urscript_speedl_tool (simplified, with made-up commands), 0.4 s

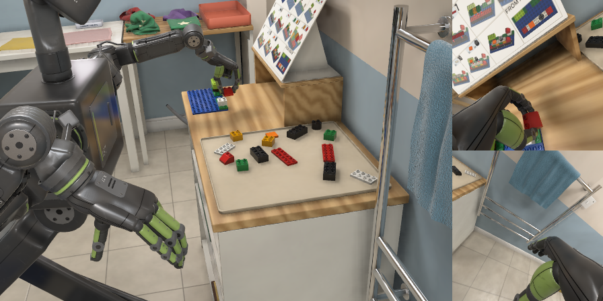R -153 436 536, 0 100 0, 100 0 0, 96, tips 15 -12 123, 21 106 124, 4 106 125, -13 107 122, -28 104 102. L -32 592 1568, -1 100 0, -93 -1 -38, 25, tips 15 -25 124, 24 -64 126, 7 -66 125, -10 -43 56, -22 -42 51. Base. Camera 679, -3 47 88, 100 6 0

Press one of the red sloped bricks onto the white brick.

right: speedl(in_tool([0.001, 0.000, 0.000, 0.00, 0.00, 0.00]), a=5)
right: rq_move(0)
right: set_thumb([0.000, 0.000, 0.000])
right: set_index([0.000, 0.000, 0.000])
right: set_middle([0.000, 0.000, 0.000])
right: set_ring([0.000, 0.000, 0.000])
right: set_little([0.000, 0.000, 0.000])
left: speedl(in_tool([-0.113, 0.007, 0.066, 0.03, 0.00, 0.24]), a=5)
left: rq_move(228)
left: set_thumb([0.003, -0.002, 0.000])
left: set_index([-0.001, -0.002, 0.002])
left: set_middle([0.000, 0.000, 0.000])
left: set_ring([0.000, 0.000, 0.000])
left: set_little([0.000, 0.000, 0.000])
set_base([0.000, 0.000, 0.000])
